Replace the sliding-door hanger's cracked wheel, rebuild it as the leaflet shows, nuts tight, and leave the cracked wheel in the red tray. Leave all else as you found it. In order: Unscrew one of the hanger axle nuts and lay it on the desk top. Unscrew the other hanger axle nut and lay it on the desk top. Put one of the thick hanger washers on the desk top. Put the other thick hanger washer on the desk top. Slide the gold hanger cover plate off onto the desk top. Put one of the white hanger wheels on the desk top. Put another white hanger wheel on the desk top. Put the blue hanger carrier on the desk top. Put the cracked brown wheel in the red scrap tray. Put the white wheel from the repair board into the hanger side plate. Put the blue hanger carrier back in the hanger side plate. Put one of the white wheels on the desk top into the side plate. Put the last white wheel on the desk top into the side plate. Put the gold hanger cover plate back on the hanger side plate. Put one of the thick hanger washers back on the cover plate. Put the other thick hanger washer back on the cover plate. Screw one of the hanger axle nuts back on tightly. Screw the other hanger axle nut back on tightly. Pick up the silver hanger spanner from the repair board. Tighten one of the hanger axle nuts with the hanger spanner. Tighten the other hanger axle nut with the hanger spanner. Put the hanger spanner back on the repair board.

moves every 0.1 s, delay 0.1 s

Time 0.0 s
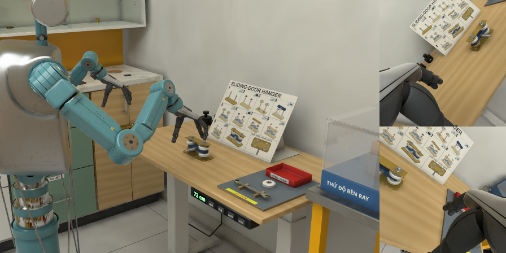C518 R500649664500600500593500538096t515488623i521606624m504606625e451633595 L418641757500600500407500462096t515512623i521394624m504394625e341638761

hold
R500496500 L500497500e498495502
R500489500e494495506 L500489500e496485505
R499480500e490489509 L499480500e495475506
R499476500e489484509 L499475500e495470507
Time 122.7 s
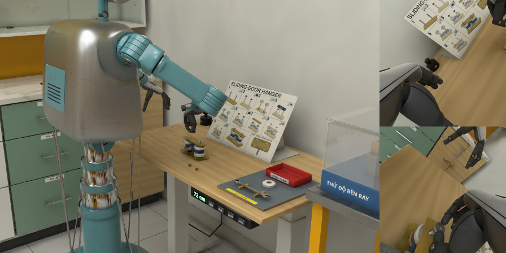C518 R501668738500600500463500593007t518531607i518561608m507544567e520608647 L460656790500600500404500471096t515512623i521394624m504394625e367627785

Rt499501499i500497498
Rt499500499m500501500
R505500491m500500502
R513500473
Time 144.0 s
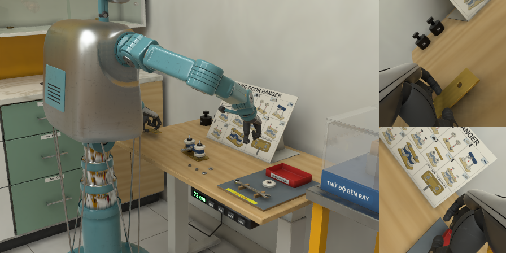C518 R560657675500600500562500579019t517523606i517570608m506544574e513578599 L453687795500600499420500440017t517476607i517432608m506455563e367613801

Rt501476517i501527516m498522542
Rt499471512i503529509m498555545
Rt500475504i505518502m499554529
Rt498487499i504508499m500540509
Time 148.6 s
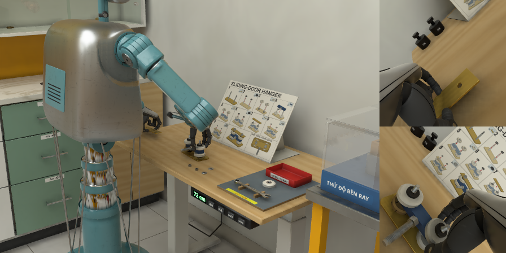C518 R511677720500600500569500572045t515515625i521575626m504575625e510617632 L453687795500600499420500440017t517475606i517432608m506455563e367613801

Rt500501500i500498500m500499500
Rt500507499i500495499m500498499
Rt501513498i500490499m500497499
R500500500t501516497i500489498m500495498
R500493500
R500481500t501516497i499487497m500493498
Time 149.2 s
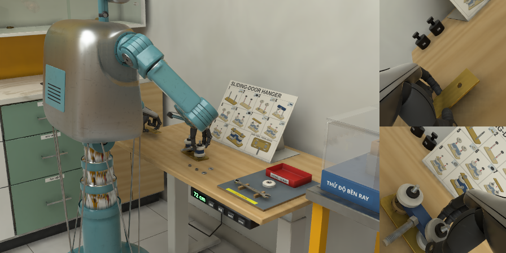C518 R511677720500600500569500572041t515517625i522574625m504573625e510617632 L453687795500600499420500440017t517475606i517432608m506455563e367613801

R500472500t501516497e510489500
R500469500
R500476500
R500488500
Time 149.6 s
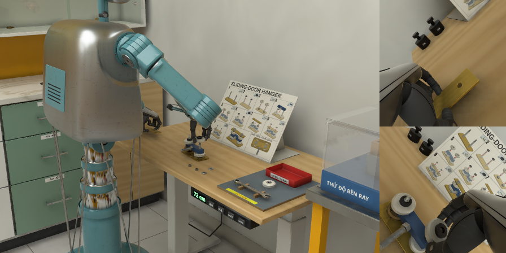C518 R511667720500600500569500572040t515517624i521573625m504572625e514613631 L453687795500600499420500440017t517475606i517432608m506455563e367613801

hold
hold
hold
R520500490
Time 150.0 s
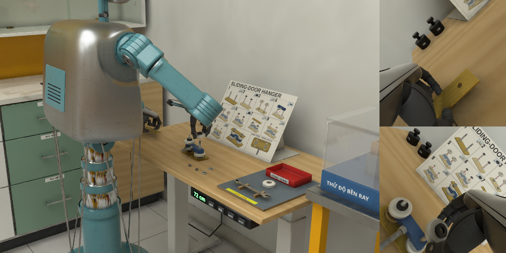C518 R511664720500600500569500572040t515517624i521573625m504572625e514612631 L453687795500600499420500440017t517475606i517432608m506455563e367613801

R540500481
R550500476
R549500476
R548499476
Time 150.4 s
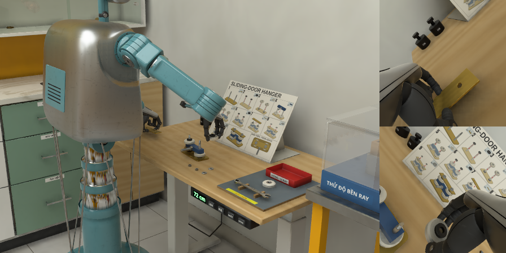C518 R527664713500600500569500572040t515517624i521573625m504572625e516606624 L453687795500600499420500440017t517475606i517432608m506455563e367613801

R548499476
R549500476e505479488
R547504478
R538518482
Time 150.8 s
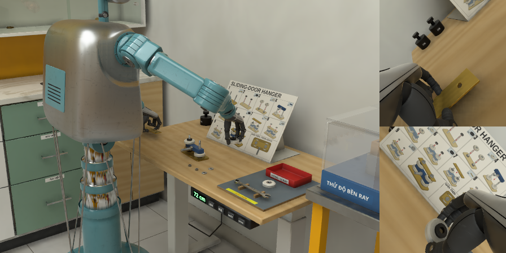C518 R548665703500600500569500572040t515517624i521573625m504572625e518597616 L453687795500600499420500440017t517475606i517432608m506455563e367613801

R527534486
R514546493
R504549498
R499537500
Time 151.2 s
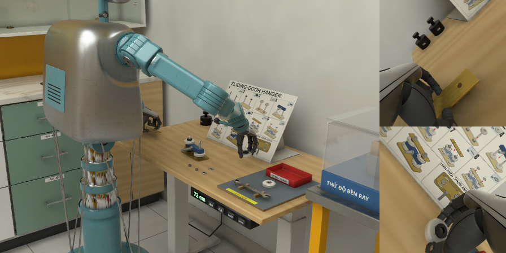C518 R558680698499600500569500572040t515517624i521573625m504572625e518599618 L453687795500600499420500440017t517475606i517432608m506455563e367613801

R499521500
R499509500
hold
hold
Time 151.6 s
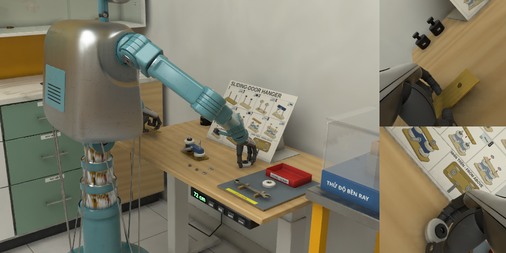C518 R558688698500600500569500572040t515517624i521573625m504572625e516605622 L453687795500600499420500440017t517475606i517432608m506455563e367613801

hold
Rt501509499i500494499m500497499
Rt501500500i500499500m500499500
Rt500499500i500501500m500501500
Rt500499500i500502500m500502500
Rt500499500i500503500m500503500
Rt500497500i500503500m500503500
Rt500491500i500510500m500510500
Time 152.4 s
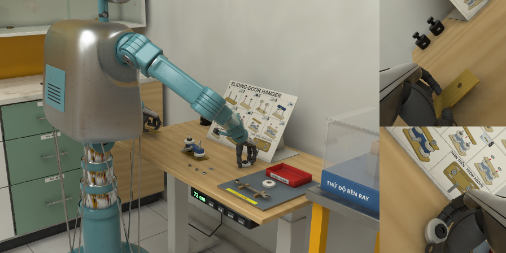C518 R557688698500600500569500572044t515515624i521575625m504574625e516605622 L453687795500600499420500440017t517475606i517432608m506455563e367613801

Rt500487500i500514500m500512500
Rt500488499i499514499
Rt500494499i499511499
Rt500502500i500505500
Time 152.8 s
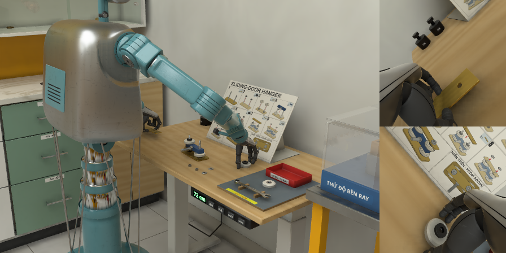C518 R557688698500600500569500572067t515504624i521588625m504585625e516605622 L453687795500600499420500440017t517475606i517432608m506455563e367613801

Ri500498501
R500492500t500504501i500495501m501502501
R501477500i500495500
R501465500m500501500
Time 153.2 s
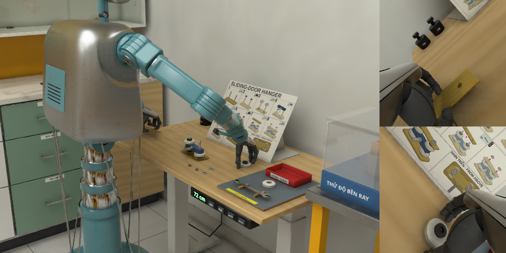C518 R557687698500600500569500572068t515505624i521590625m504587625e516604621 L453687795500600499420500440017t517475606i517432608m506455563e367613801

R500462500
R496463503
R490466508m500499500
R479475515e503493500
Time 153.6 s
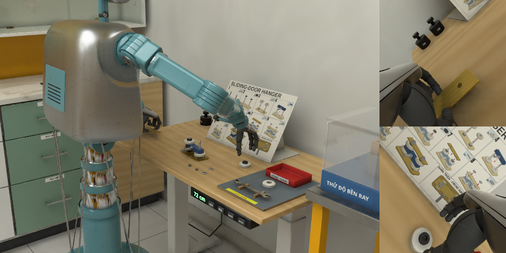C518 R557671699500600500569500572066t515507625i521587625m504587625e518597616 L453687795500600499420500440017t517475606i517432608m506455563e367613801

R468488523e503503508
R461497529
R458500530
R458500530
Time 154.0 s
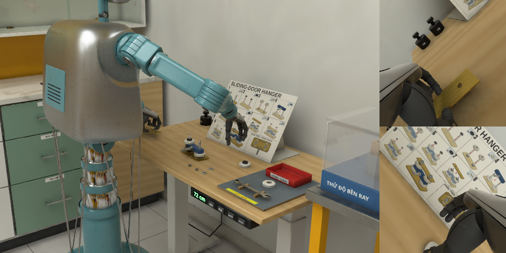C518 R545665707500600500569500572065t515507625i521587625m504587625e519598619 L453687795500600499420500440017t517475606i517432608m506455563e367613801

R458500530
R458500530
R458500529
R458500529e494519533
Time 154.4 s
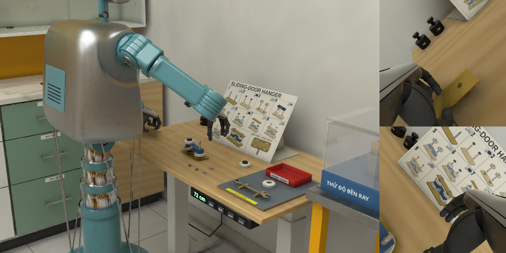C518 R527665720500600500569500572065t515507625i521587625m504587625e517607629 L453687795500600499420500440017t517475606i517432608m506455563e367613801

R458500530e493518535
R459500530e490519537
R459500530e486519538
R467500523e488514530
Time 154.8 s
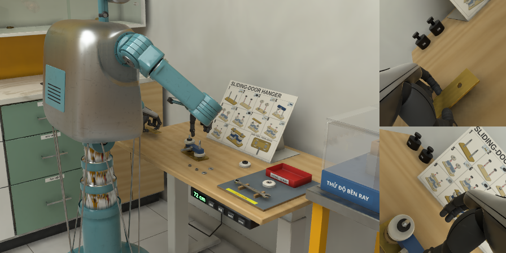C518 R509665732500600500569500572065t515507625i521587625m504586625e514616644 L453687795500600499420500440017t517475606i517432608m506455563e367613801

R484499511
hold
R501500500
hold
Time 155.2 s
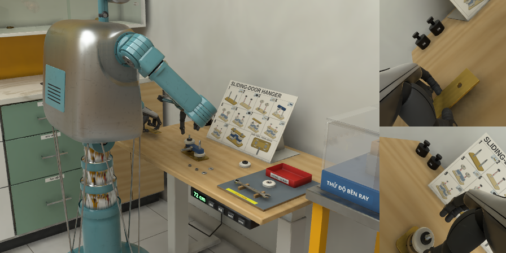C518 R500665738500600500569500572065t515507625i521587625m504586625e511619652 L453687795500600499420500440017t517475606i517432608m506455563e367613801

R500506500
R499517499
R499523498
R499520499
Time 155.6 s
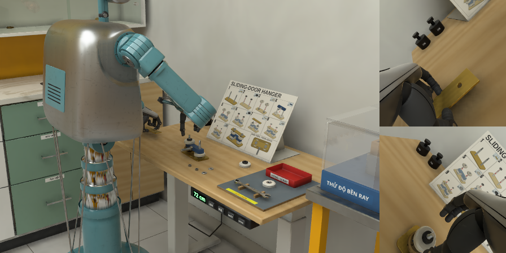C518 R500668738500600500569500572065t515507625i521587625m504586625e510620651 L453687795500600499420500440017t517475606i517432608m506455563e367613801

R500516500
R500516500
R500513500
R500506500
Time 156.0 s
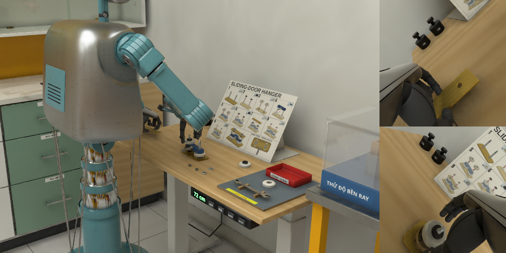C518 R500676738500600500569500572065t515507625i521587625m504586625e507623650 L453687795500600499420500440017t517475606i517432608m506455563e367613801

hold
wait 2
Rt500501500i500496501m500497500
Rt500503500i500494501m500495500
Ri500495500m500495500
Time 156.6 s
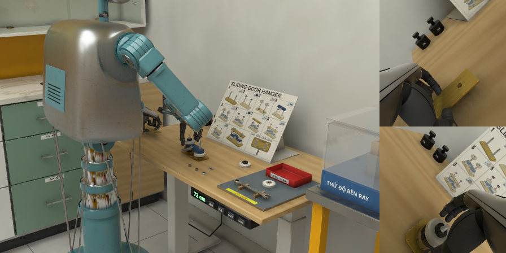C518 R500677738500600500569500572065t515507625i521586625m504586625e507623650 L453687795500600499420500440017t517475606i517432608m506455563e367613801

Rt500503500i500496500m500495500
Rt500503500i500496500m500495500
Ri500495500m500495500
Rt500503500i500495500m500495500
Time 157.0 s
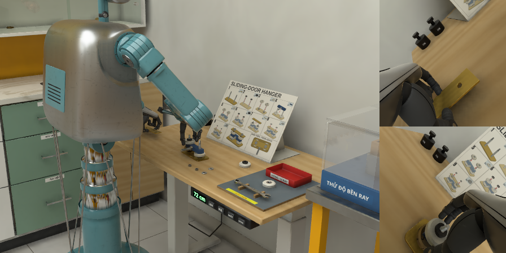C518 R500677738500600500569500572055t515510625i521580626m504580626e507623650 L453687795500600499420500440017t517475606i517432608m506455563e367613801

Rt500504500i500494500m500495500
Rt500504500i500494500m500495500
Rt500504500i500494500m500495500
Rt500505500i500499500m500494500
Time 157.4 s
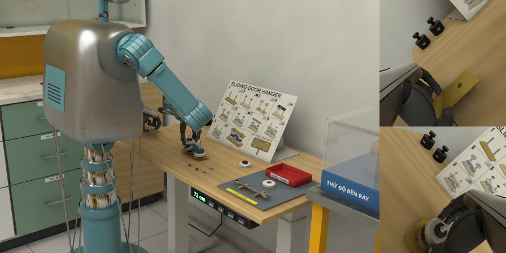C518 R500677738500600500569500572045t515514625i521574626m504574626e507623650 L453687795500600499420500440017t517475606i517432608m506455563e367613801

Rt500501499i500497499m500499499
Rt501507499i500493499m500498499
Rt501513498i500489498m500496498
R499498499t501517497i500487497m500494498
R499487499
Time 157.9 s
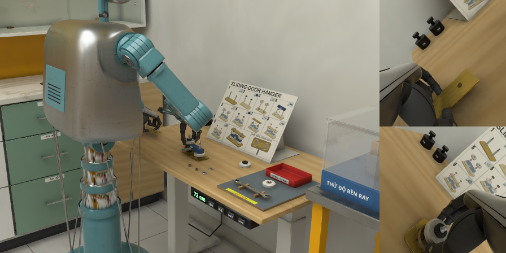C518 R500677738500600500569500572041t515516624i521573626m504572625e507623650 L453687795500600499420500440017t517475606i517432608m506455563e367613801

R500476500i499487497m500494499e508492502
R500470500i499487497
R500471500t501517498
R501481500
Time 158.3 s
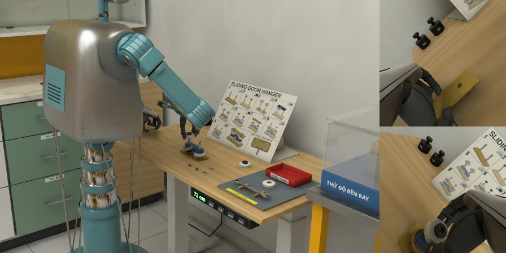C518 R500669738500600500569500572040t515516624i521572626m504571625e509621651 L453687795500600499420500440017t517475606i517432608m506455563e367613801

hold
hold
R500500500
R502500499
R517500491
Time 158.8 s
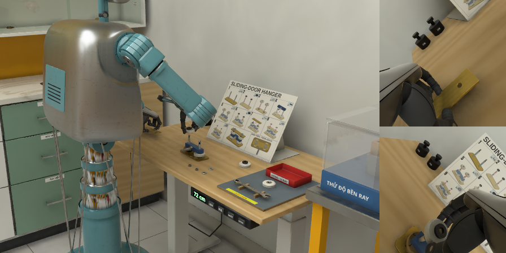C518 R500664738500600500569500572040t515516625i521572626m504570625e510620651 L453687795500600499420500440017t517475606i517432608m506455563e367613801

R534500481
R542500476
R542500476e514479470
R542499477
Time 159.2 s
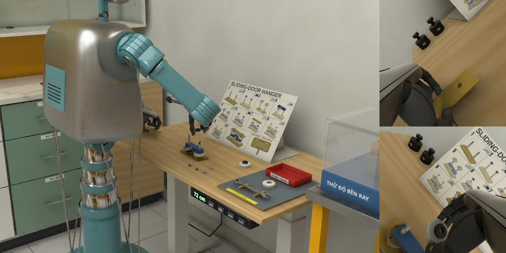C518 R512664732500600500569500572040t515516625i521572626m504570625e514615642 L453687795500600499420500440017t517475606i517432608m506455563e367613801

R542500477
R542500476
R542500476
R542503477
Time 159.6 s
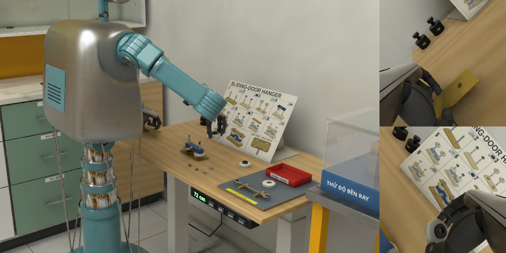C518 R530664722500600500569500572040t515516625i521572626m504570625e518607631 L453687795500600499420500440017t517475606i517432608m506455563e367613801

R539509479
R528524484
R516537490
R506544496t503517497e494514509
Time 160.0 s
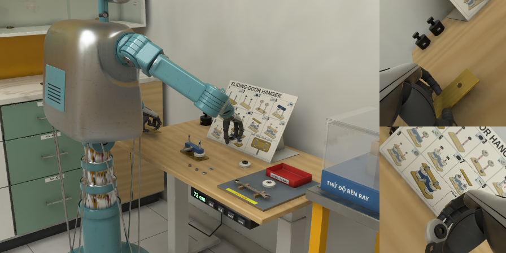C518 R546669713500600500569500572040t514516625i521572626m504570625e519603625 L453687795500600499420500440017t517475606i517432608m506455563e367613801

R501543499
R499531500
R499518500
R500507500
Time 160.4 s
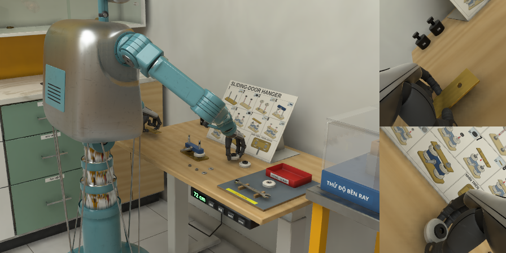C518 R547686712500600500569500572040t516516625i521572626m504570625e516609629 L453687795500600499420500440017t517475606i517432608m506455563e367613801

hold
hold
Rt500509499i500494499m500498499
Rt500499500i500499500m500499500
Ri500501500m500501500
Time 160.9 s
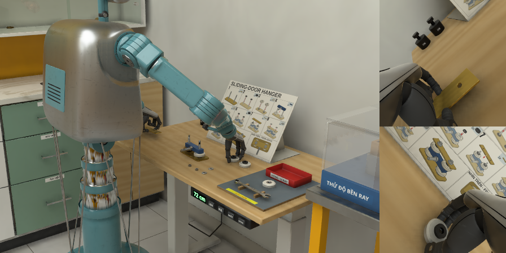C518 R547688712500600500569500572041t516516625i521572625m504570625e515610629 L453687795500600499420500440017t517475606i517432608m506455563e367613801

Rt500499500i500502500m500502500
Rt500499500i500503500m500503500
Rt500498500i500503500m500503500
Rt500492500i500511500m500512500
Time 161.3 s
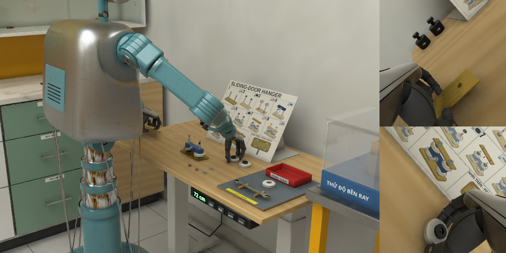C518 R547688712500600500569500572045t515514625i521574625m504572625e515610629 L453687795500600499420500440017t517475606i517432608m506455563e367613801

Rt500486499i500518499m500516500
Rt500479498i500525498m501521499
R500501500t500482499i500524498m501527498
Rt500487499i500514499m501528497
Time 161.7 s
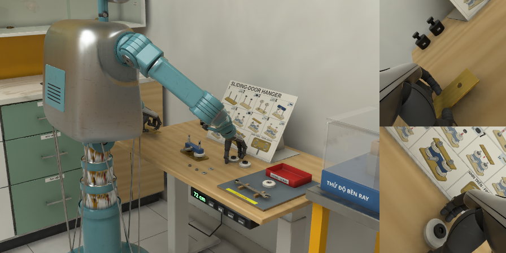C518 R547688712500600500569500572081t515497624i521596625m504590625e515610629 L453687795500600499420500440017t517475606i517432608m506455563e367613801

Rt500496500i500504501m500523497
Rm500504500
Rm500492502
R500491500m500489503
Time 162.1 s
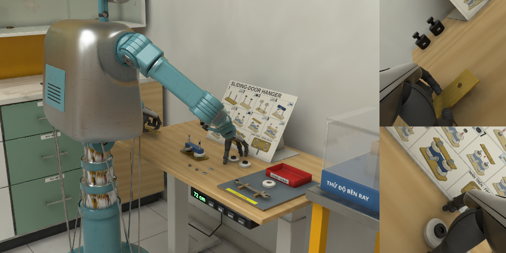C518 R547688712500600500569500572096t515489623i521604625m505613623e515610629 L453687795500600499420500440017t517475606i517432608m506455563e367613801

R500476500t500501500
R501465500
R500462500
R495463502
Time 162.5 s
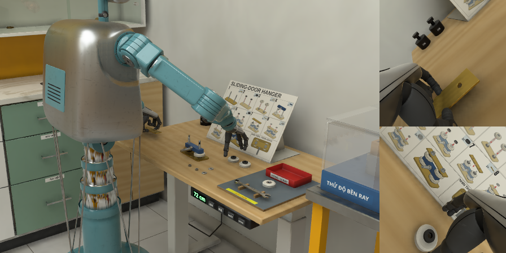C518 R547677712500600500569500572096t515490624i521604625m505604625e517606627 L453687795500600499420500440017t517475606i517432608m506455563e367613801

R486466505500502501500
R473476508500505501500
R460489511500506500500e498509508
R452498514499507500500e496516514 Lt500495499i502510496
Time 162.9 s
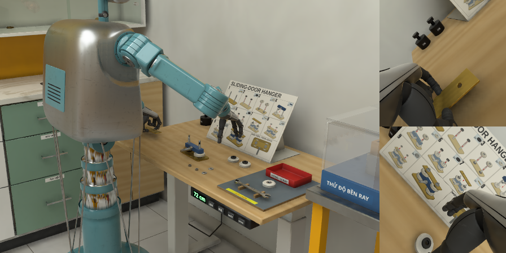C518 R539665715500600501572500569096t515490624i521604625m505604625e518603625 L453687795500600499420500440017t517475606i517432608m506455563e367613801

R451501514499508500500
R450501514500508500500
R450500514500508500500
R450500515500508500500
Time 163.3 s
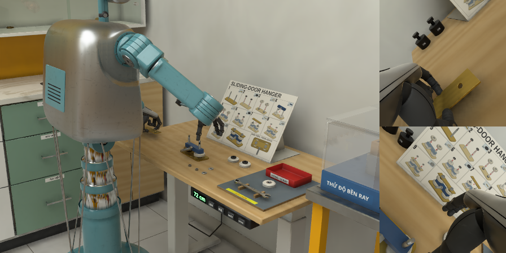C518 R518665720500600500580500560096t515490624i521604625m505604625e515612632 L453687795500600499420500440017t517476607i518433608m506455563e367613801

R450501515500508500500e482526533
R461500511500506500500
R481500505
R495500501
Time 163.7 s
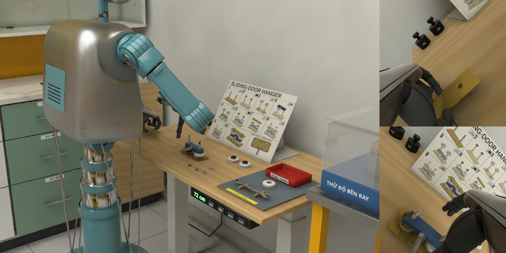C518 R500665725500600501585499552096t515490624i521604625m505604625e508622644 L452687795500600499420500440017t517476607i518433608m506455563e367613801

hold
hold
R500511500499499500500
R500520500499498500500
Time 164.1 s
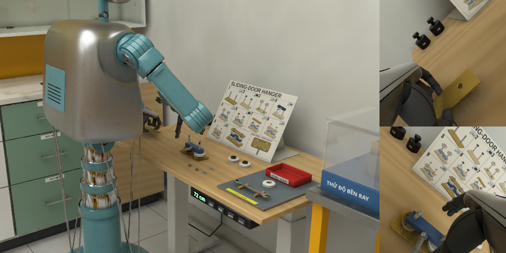C518 R499665726500600501585500552096t515490624i521604625m505604625e507623645 L453687795500600499420500440017t517476607i518433608m506455563e367613801

R499520500
R500515500
R500513499 Lt501494497i501509496
R500513499
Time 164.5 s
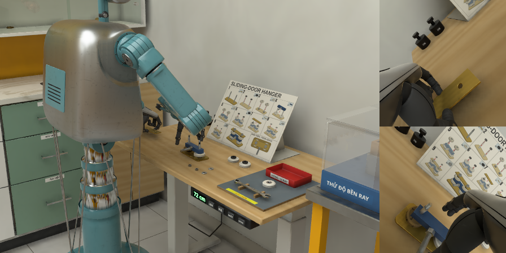C518 R499673726500600500584500553096t515490624i521604625m505604625e505624644 L453687795500600499420500440017t517476607i518433608m506455563e367613801

R500514500
R500513500
R500513500
R500512500e500500501
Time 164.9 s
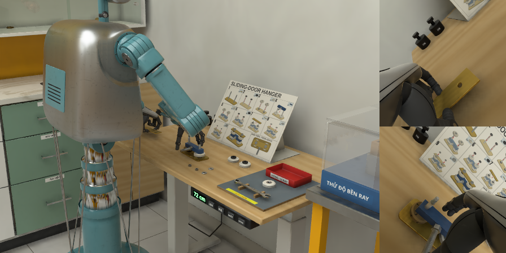C518 R499679725500600500584500554096t515490624i521604625m505604625e504625643 L453687795500600499420500440017t518476607i518433608m506455563e367613801

R500508500
hold
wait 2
Rt500508501i500493501m500495500
hold
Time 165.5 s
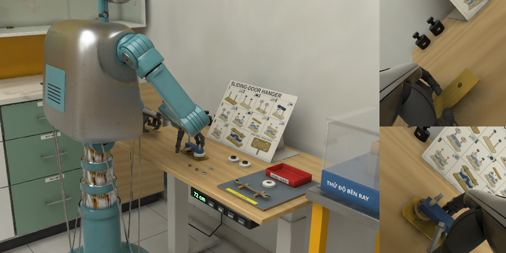C518 R499682725500600500584500554096t515490624i521604625m505604625e504625643 L453687795500600499420500440017t518476607i517433608m506455563e367613801

Rt500507501i500494501
Rt500505500i500496500m500495500
Rt499504500
Rt500504500m500495500
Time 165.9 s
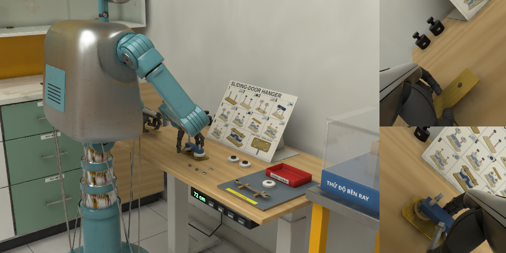C518 R499682725500600500584500554084t516499625i521596626m505599625e504625643 L453687795500600499420500440017t518476607i517433608m506455563e367613801

Rt500499500i500497500m500495500
Ri500501500m499495500
Rt500505500i500499500m500499500
Rt500518501i500492501m500498500
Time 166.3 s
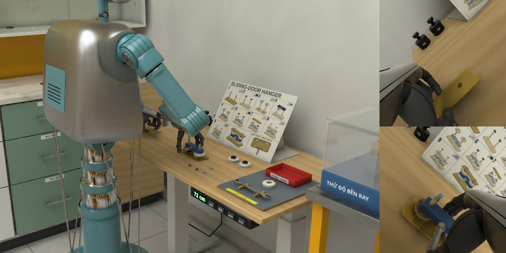C518 R499682725500600500584500554080t515499624i521594626m504593625e504625643 L453687795500600499420500440017t518476607i517433608m506455563e367613801

Rt501528499i499485501m500494500
Rt501528499i499483501m500491500
R500491500i499483500m500490499
R501475500t501527498
R501463500
